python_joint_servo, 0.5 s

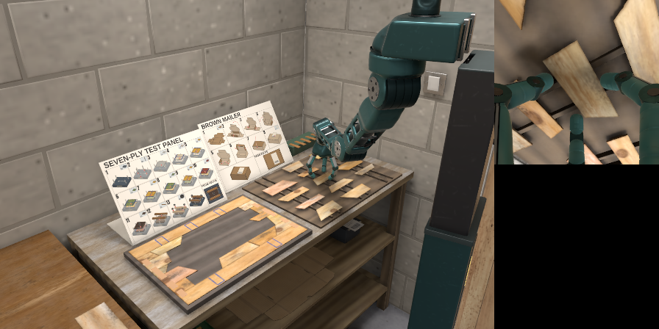R joints 47 35 56 -21 -56 -146, 434 -420 38, 0 0 -100, -28 96 0, 63, tips 0 -40 152, 35 20 152, -34 20 153. Torso joints 725. Base. Camera -193 1074 867, 50 -75 -44, -84 -55 -3
arm.servo_j([0.812, 0.608, 0.978, -0.364, -0.979, -2.551])
arm.gripper.move(0.063)
arm.move_thumb(0.000, -0.040, 0.152)
arm.move_index(0.035, 0.020, 0.152)
arm.move_middle(-0.034, 0.020, 0.153)
torso.move(0.725)
base.move(0.000, 0.000, 0.000)

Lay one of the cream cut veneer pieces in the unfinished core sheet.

arm.servo_j([0.812, 0.610, 0.962, -0.369, -0.962, -2.543])
arm.gripper.move(0.056)
arm.move_thumb(0.000, -0.034, 0.152)
arm.move_index(0.030, 0.018, 0.152)
arm.move_middle(-0.029, 0.017, 0.153)
